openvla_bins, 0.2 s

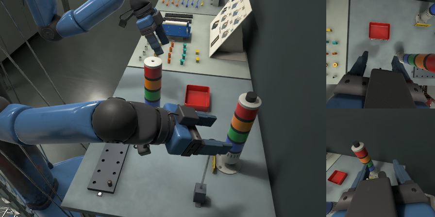R 113 54 512, 87 15 47, 26 67 -69, 68. L -5 -227 876, 44 73 52, -26 66 -70, 68. Base. Camera 1503, 2 -72 -69

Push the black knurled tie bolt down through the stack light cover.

129 130 128 128 129 127 183 128 128 128 128 128 128 183 128 128 128
